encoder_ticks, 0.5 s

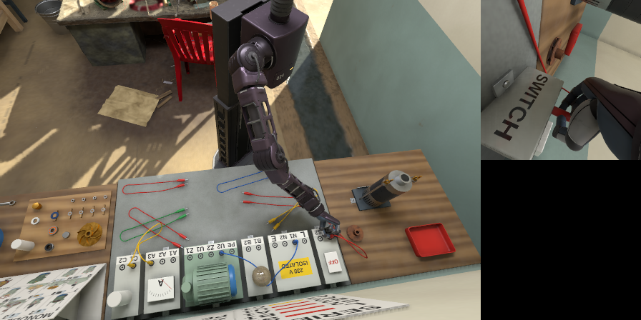R joints 57 26 -114 52 -38 -43 72, 654 -231 68, 70 -60 -38, 67 74 6, 0, tips 12 31 89, 15 49 92, 6 38 53, -9 36 47, -18 35 43. Torso joints 790. Base. Camera 488 -614 1026, -31 34 -89, 69 72 3
2701,2344,752,2635,1610,1557,2864,0,12,31,89,15,49,92,6,38,53,-9,36,47,-18,35,43,790,0,0,2048

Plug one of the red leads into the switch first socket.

2691,2340,751,2616,1602,1571,2881,0,18,53,72,22,23,70,6,38,53,-9,36,47,-18,35,43,789,0,0,2048
